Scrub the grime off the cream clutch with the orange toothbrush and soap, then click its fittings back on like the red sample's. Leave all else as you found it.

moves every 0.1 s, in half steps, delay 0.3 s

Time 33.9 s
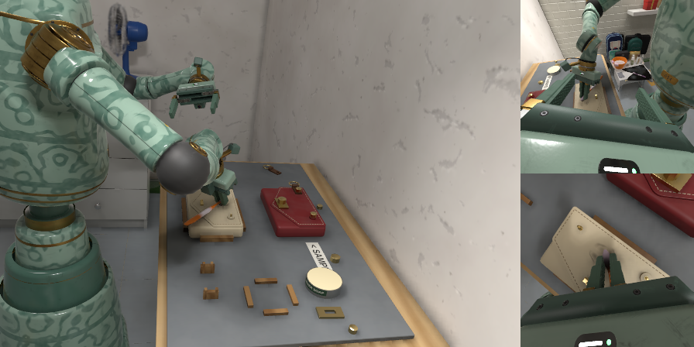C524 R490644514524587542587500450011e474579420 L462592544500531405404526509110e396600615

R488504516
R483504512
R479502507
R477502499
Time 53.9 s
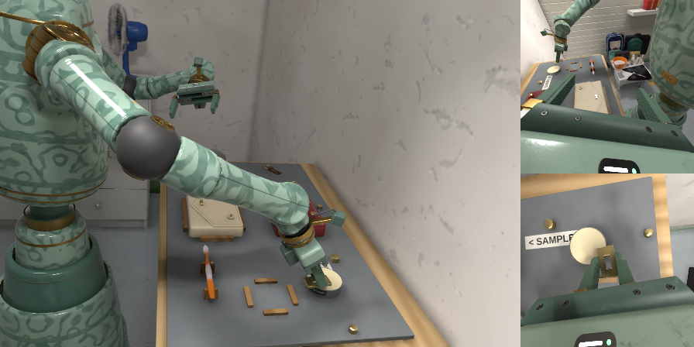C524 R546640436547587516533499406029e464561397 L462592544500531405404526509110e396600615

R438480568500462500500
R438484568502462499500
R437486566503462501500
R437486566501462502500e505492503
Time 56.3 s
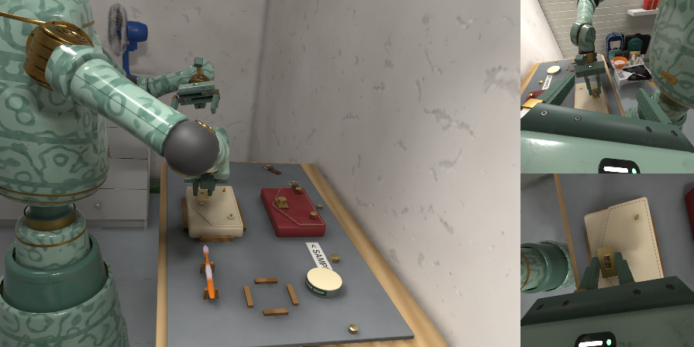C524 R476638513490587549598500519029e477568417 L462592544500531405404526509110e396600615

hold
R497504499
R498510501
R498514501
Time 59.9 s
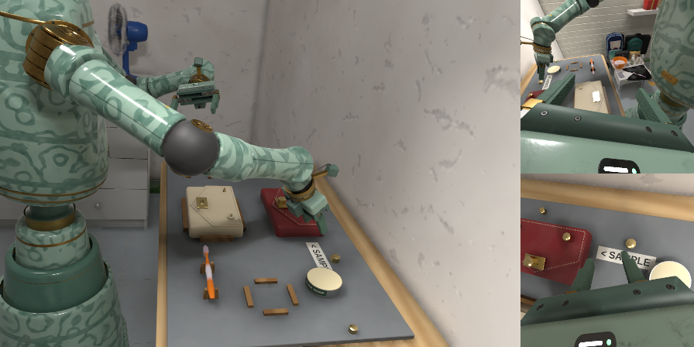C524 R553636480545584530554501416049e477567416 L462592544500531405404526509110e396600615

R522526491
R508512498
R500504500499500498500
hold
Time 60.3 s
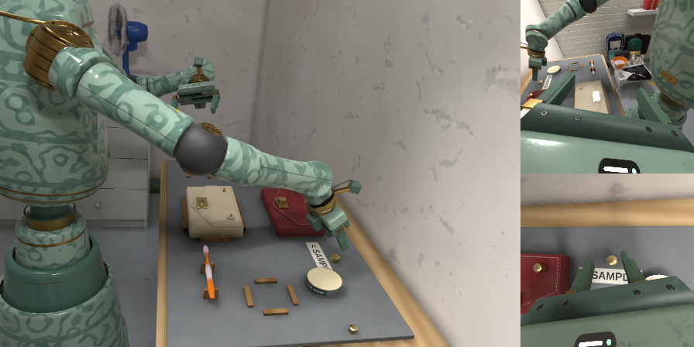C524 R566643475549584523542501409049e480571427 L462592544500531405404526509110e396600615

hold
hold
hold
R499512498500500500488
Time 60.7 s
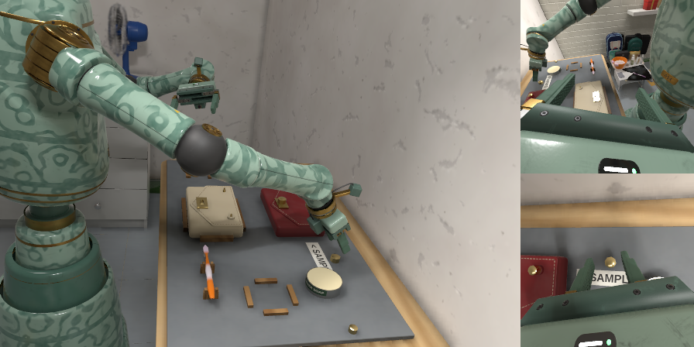C524 R566644475549584523542500409049e480573428 L462592544500531405404526509110e396600615

R499526498500502500500
R498534501
R500532500
R499526498
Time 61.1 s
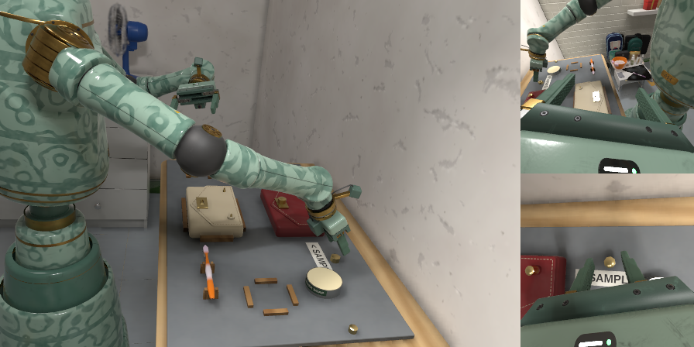C524 R566646474549584523541500409037e480573429 L462592544500531405404526509110e396600615

R498518501
R498512501
R500506500
R500502500
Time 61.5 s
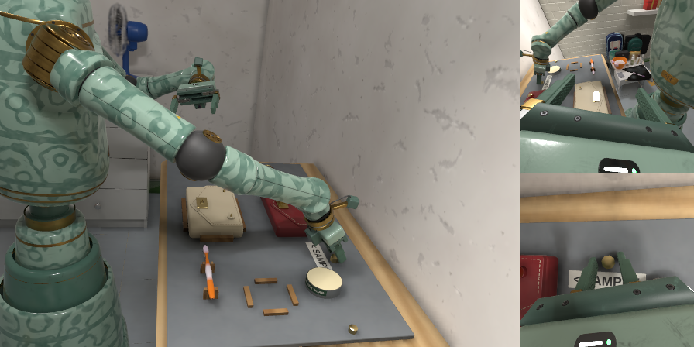C524 R567652474550584522541500409037e480577432 L462592544500531405404526509110e396600615

hold
hold
R500498500500500500463
hold
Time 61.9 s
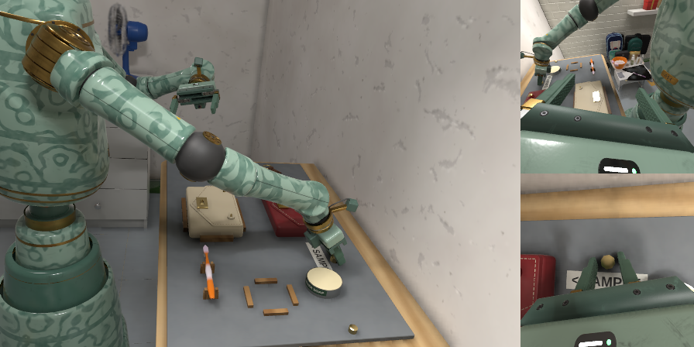C524 R566654475550584522541500409037e479578433 L462592544500531405404526509110e396600615

hold
R497498499
hold
hold
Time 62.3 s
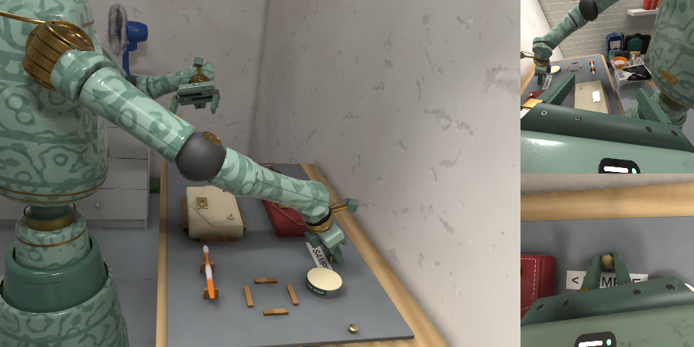C524 R566654475550584522541500409023e479578434 L462592544500531405404526509110e396600615

hold
R485466507500496500500
R469436514500490500500
R443430520500482500500
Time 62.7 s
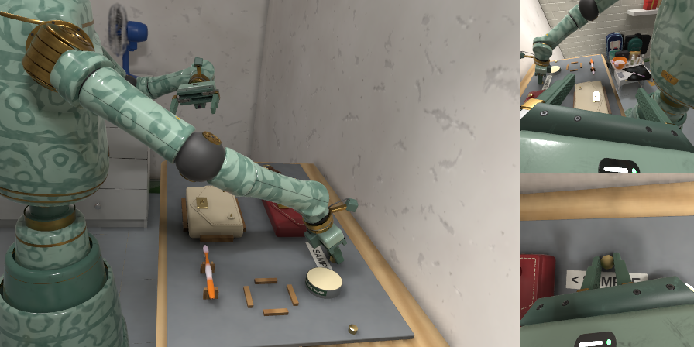C524 R566653474550584522541500409023e479578433 L462592544500531405404526509110e396600615

R424438531500474500500
R411450537501470502500e485462440
R407460538501470502500
R401468540501468502500
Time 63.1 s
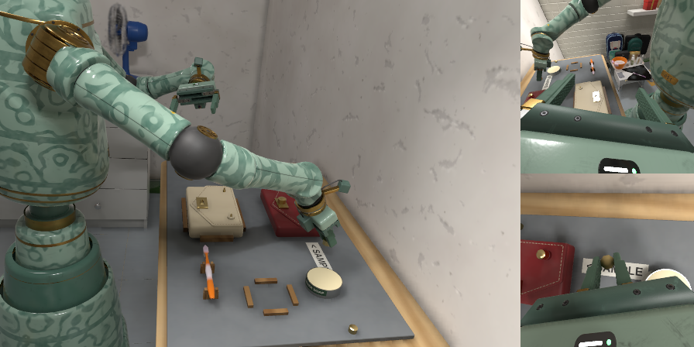C524 R558642478548584527549499413023e478572423 L462592544500531405404526509110e396600615

R400474540501468502500
R400480540501468502500
R398484543501468502500
R396488544501466502500
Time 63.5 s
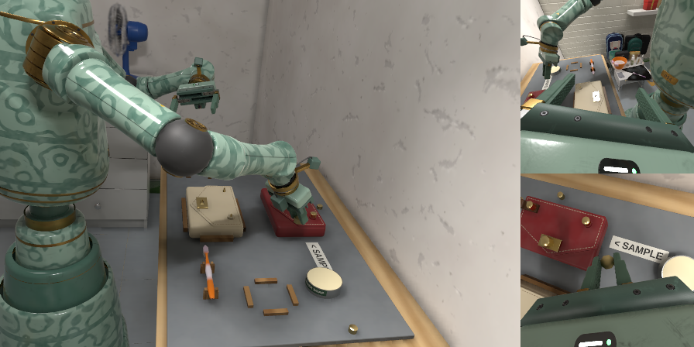C524 R541634486542584535565499424023e475566412 L462592544500531405404526509110e396600615

R398492541500466500500
R396496542501468502500
R396498542501470502500
R398500541500470500500e505504509
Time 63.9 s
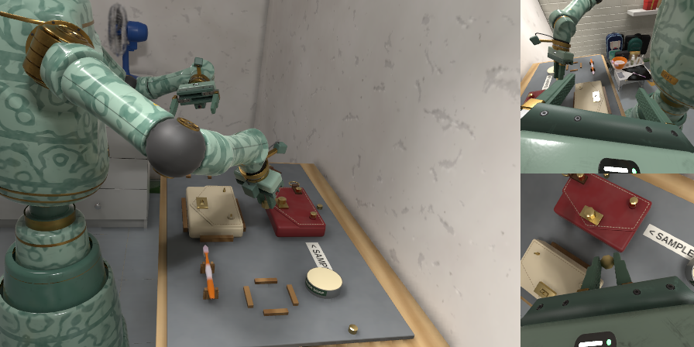C524 R517631496531584545583500444023e472564407 L462592544500531405404526509110e396600615

R398506541500470500500e509506514
R401512540501472502500
R410518535501476502500
R429524527500484500500
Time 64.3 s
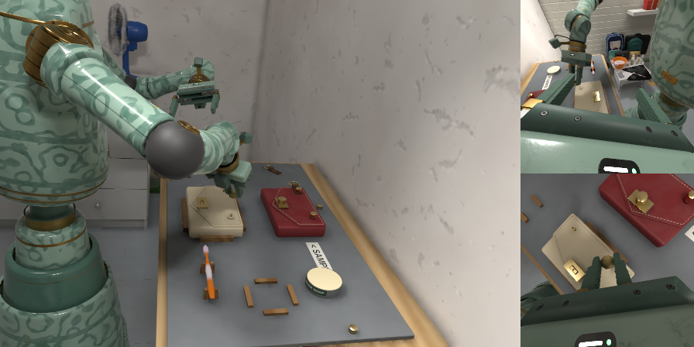C524 R495631505520584551593499464023e472565408 L462592544500531405404526509110e396600615

R450530520500490500500
R474522510
R490512503
hold
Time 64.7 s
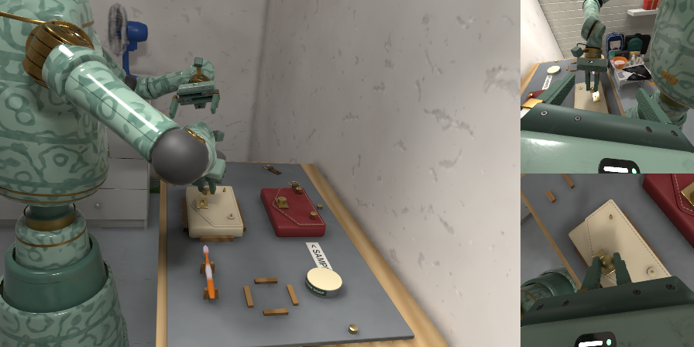C524 R478635512512584553598500479023e473570412 L462592544500531405404526509110e396600615

hold
hold
hold
hold
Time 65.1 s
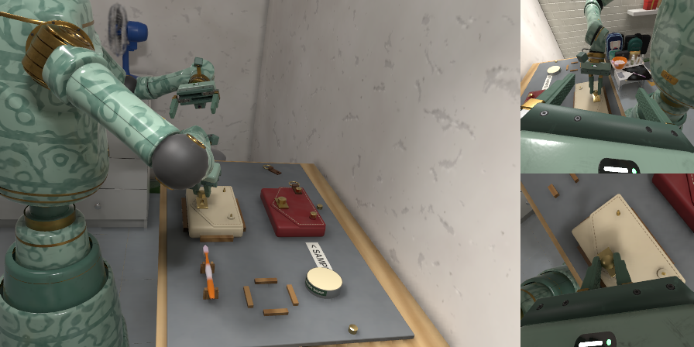C524 R476638513511584553598500480023e473573414 L462592544500531405404526509110e396600615

R500504500
R500510500
R500514500
R500514500
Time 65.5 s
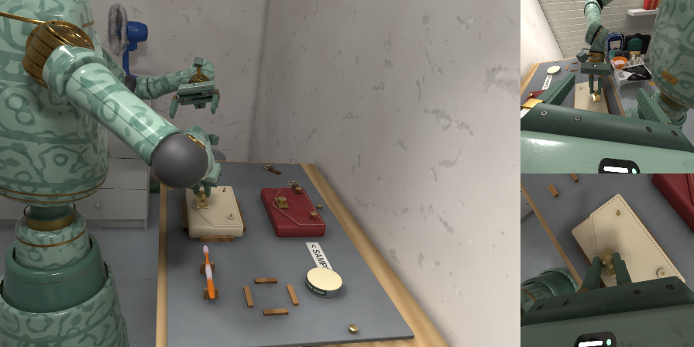C524 R476638513511584553598500480023e473573414 L462592544500531405404526509110e396600615

R498512501
R498510501
hold
hold
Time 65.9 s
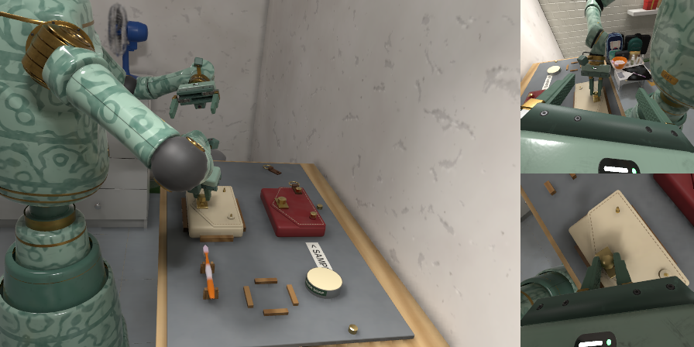C524 R476641513511584553598500480023e473574414 L462592544500531405404526509110e396600615

R500506500
R500512500
R500516500500500500500
R500518500
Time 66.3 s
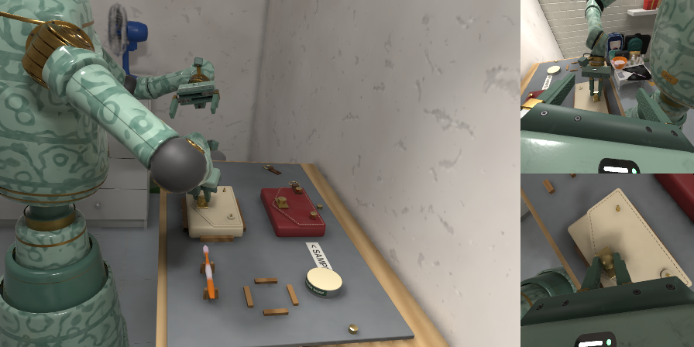C524 R476642513511584553598500480023e473575414 L462592544500531405404526509110e396600615

hold
hold
R499506498
R499496498
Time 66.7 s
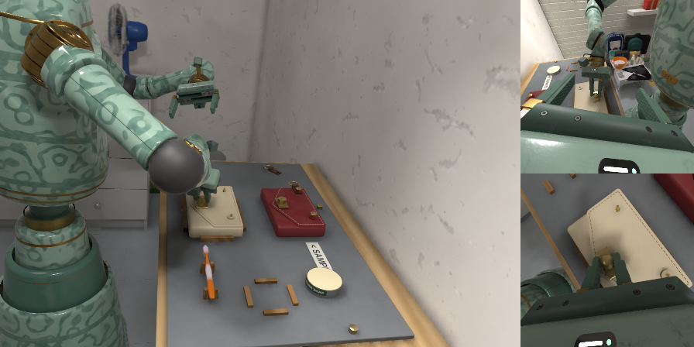C524 R476642513512583554598499480023e472575414 L462592544500531405404526509110e396600615

R499494498
hold
hold
hold
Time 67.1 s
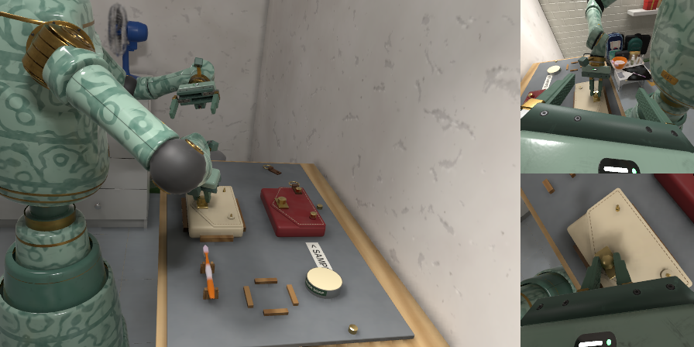C524 R476642513512584553598499480023e472575414 L462592544500531405404526509110e396600615

R500498500
R500502500500500500510
R499502498500500500509
hold
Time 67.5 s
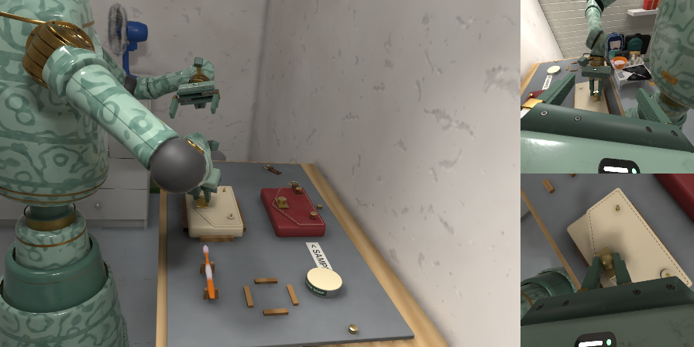C524 R476642513511584553598500480023e472575414 L462592544500531405404526509110e396600615

hold
R501496497
R514476485500508500500
R531456467500518500500
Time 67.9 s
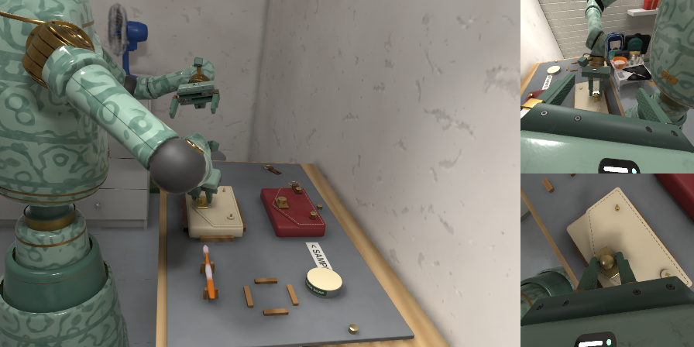C524 R476642513511584553598500480032e472575414 L462592544500531405404526509110e396600615

R551458448500526500500e485460454
R563472434500532500503e478462450
R569482428499536498500e474470452
R569490428500536500500
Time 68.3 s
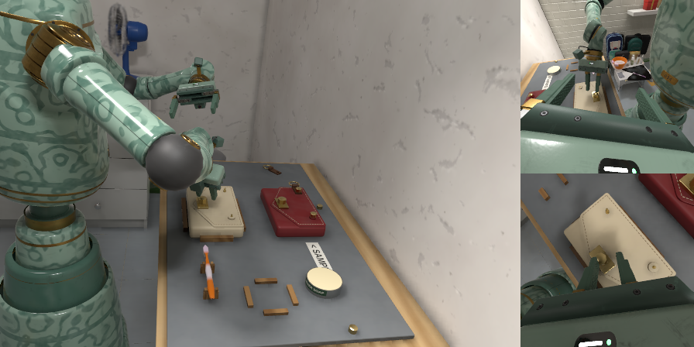C524 R481636508515584552596500471032e471572410 L462592544500531405404526509110e396600615

R569492428500536500500
R569494426500536500500
R569496426499536498500
R571496425499536498503
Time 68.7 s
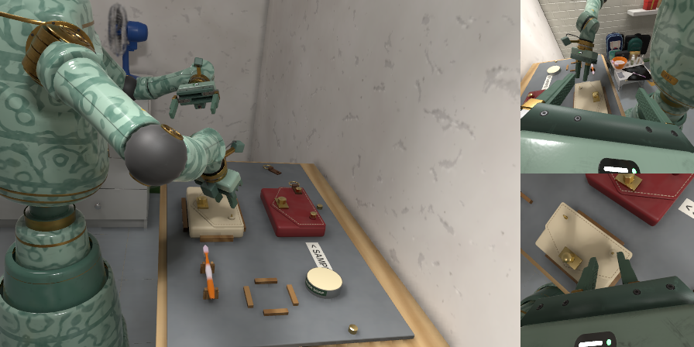C524 R495633492528584547585500447035e466565400 L462592544500531405404526509110e396600615

R571498425500536500500
R571500425500538500500
R571500425497536499500
R570502423497536499503e499488496
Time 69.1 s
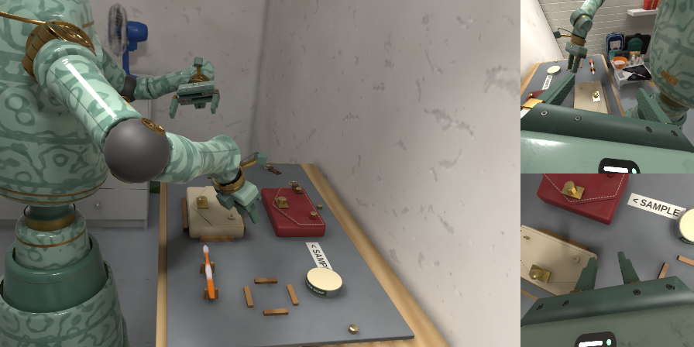C524 R510632476540584537568500427038e461561394 L462592544500531405404526509110e396600615

R572502422500536500500
R570502423500536500500
R571506421499536498500
R571506421499536498503
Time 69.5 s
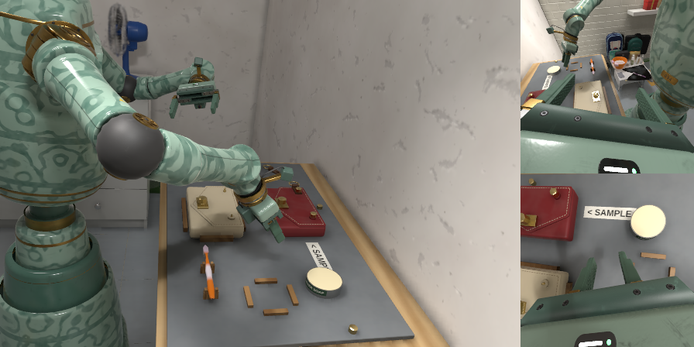C524 R525633459548584525546500411041e459559392 L462592544500531405404526509110e396600615

R573508420500536500500
R572508422500536500500
R571512421497536499500
R570514423497532499500
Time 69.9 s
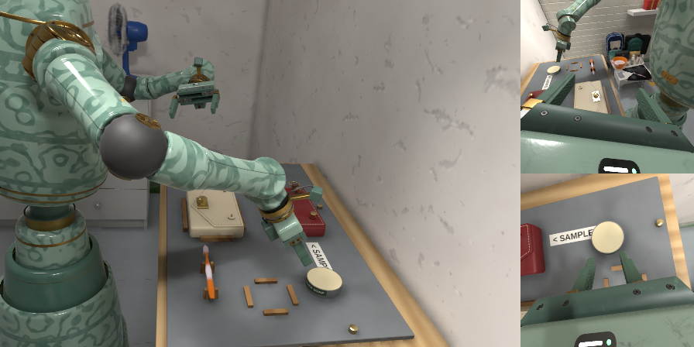C524 R541634442553584512521501402044e460559393 L462592544500531405404526509110e396600615

R569518426499530498500
R564522431499526498500
R548528447497516499500
R533530464498508501500
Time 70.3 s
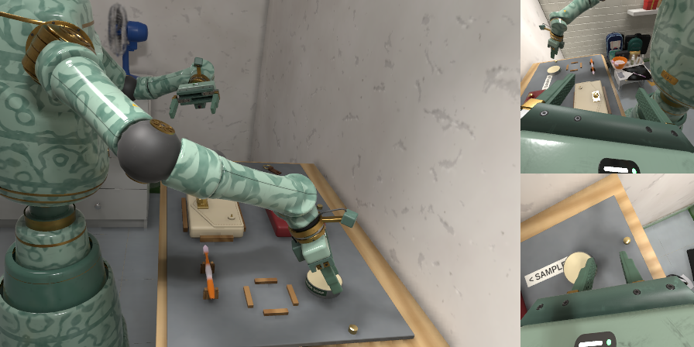C524 R556637425554584498495501400044e464563398 L462592544500531405404526509110e396600615

R515524482500504500500
R505514496
hold
hold
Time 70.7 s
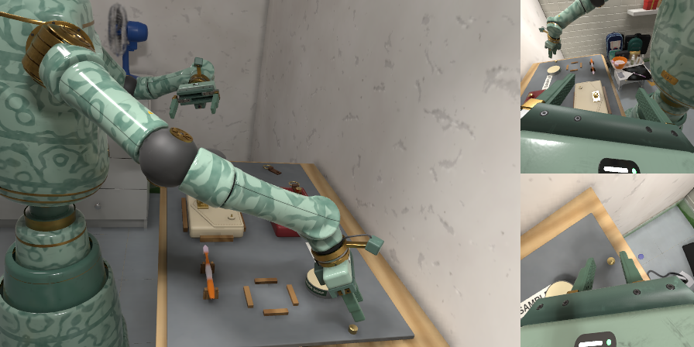C524 R566643415553584492484501401044e470568406 L462592544500531405404526509110e396600615

hold
hold
hold
R500510500500500500488
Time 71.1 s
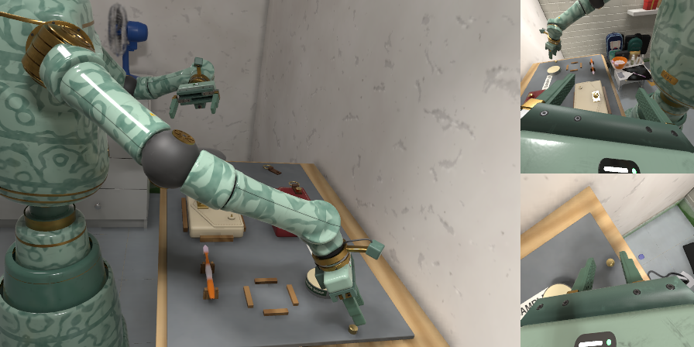C524 R566644415554584492484501401044e471569408 L462592544500531405404526509110e396600615

R499524498
R500532500
R500532500
R498526501
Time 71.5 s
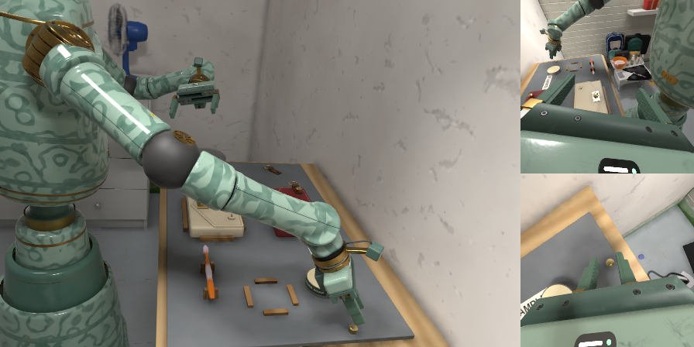C524 R566646414554584492484501401032e471570408 L462592544500531405404526509110e396600615

R498518501497500499500
R499512498
R500506500500500500500
R498502501
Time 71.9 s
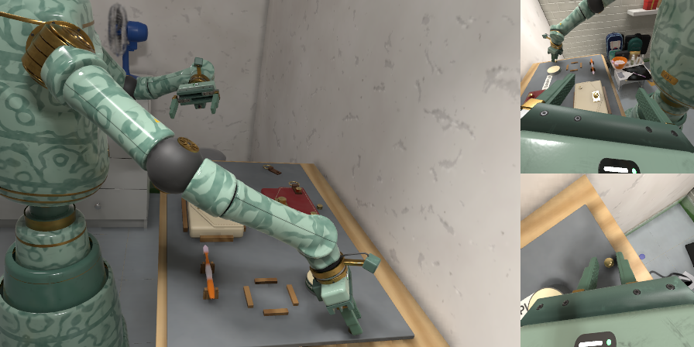C524 R566652414554584492484501401032e472574412 L462592544500531405404526509110e396600615

hold
hold
R500498500500500500468
hold
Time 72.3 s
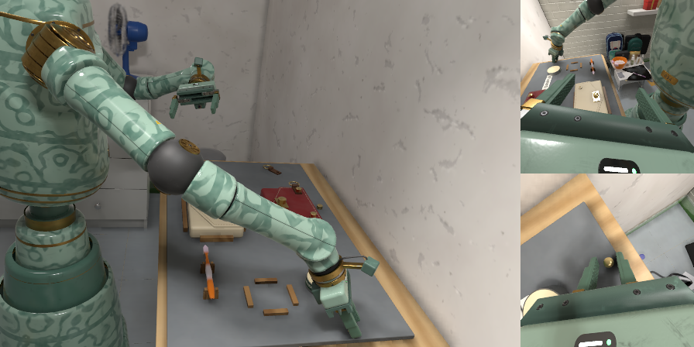C524 R566654415554584491484500401032e472575413 L462592544500531405404526509110e396600615

hold
hold
hold
hold
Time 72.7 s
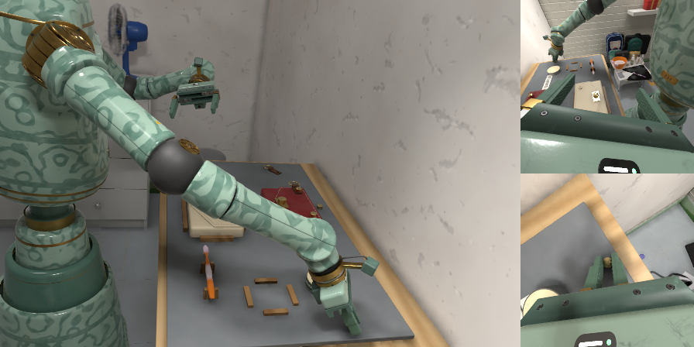C524 R566654415554584491484500401017e472575413 L462592544500531405404526509110e396600615

R489468512
R477438526500502500500e486450450
R460432544500504500500
R446442561
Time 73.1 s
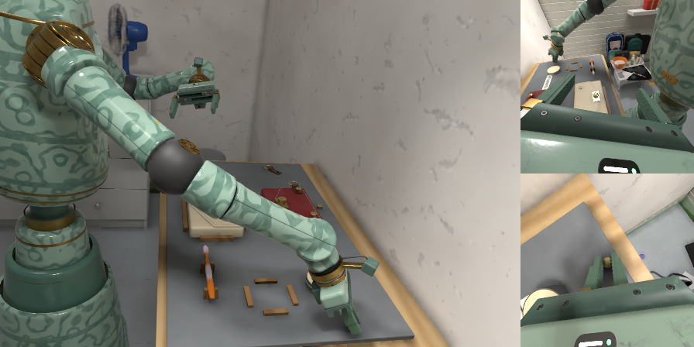C524 R566653415554584491484500401017e472575413 L462592544500531405404526509110e396600615

R439454572500504500500
R436460577500506500500
R434470578501506502500
R434476578503504501500
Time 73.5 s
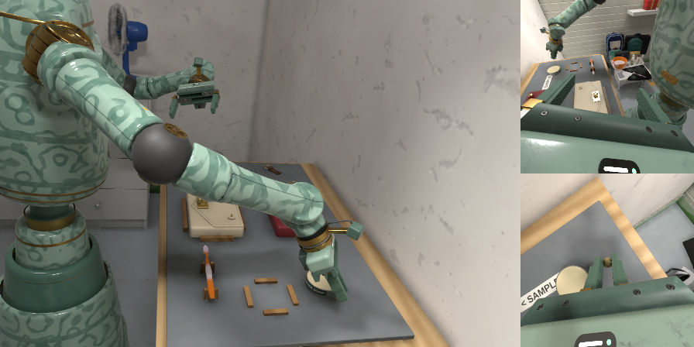C524 R557640425554583490482500402017e468565403 L462592544500531405404526509110e396600615

R433480580502504499500
R432484583500506500500e515494514
R433488585501506502500e533472530
R433490585501504502500e545452542
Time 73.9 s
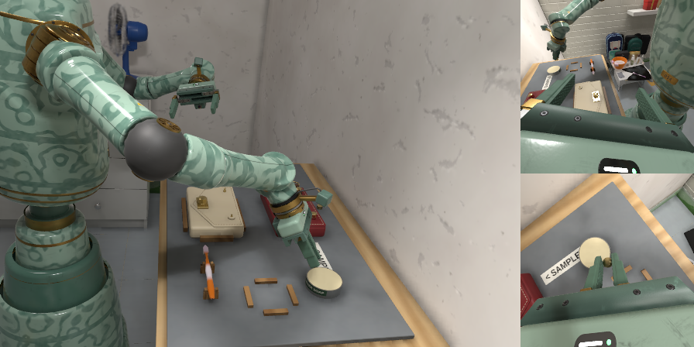C524 R545634440554584488479500402017e466563400 L462592544499531405404526509110e396600615

R431492581501504502500e552442557
R431494579500506500500e554444569
R431496579500506500500e548458579
R431500579498506501500e544472587
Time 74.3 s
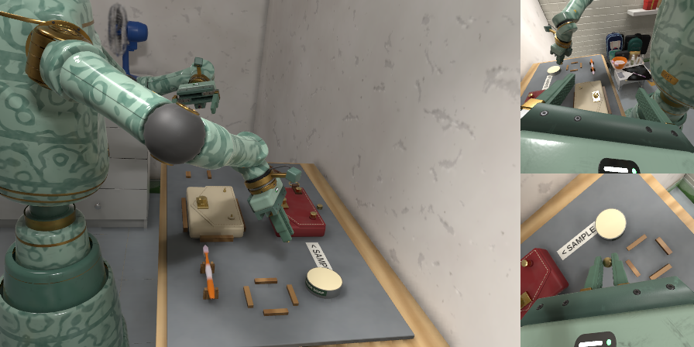C524 R531632457553584487475500403017e472557405 L462592544500531405404526509110e396600615

R431502581e539486595
R431508579501504502500e532496593
R434512576501504502500e523504593
R440516569500504500500e517514591
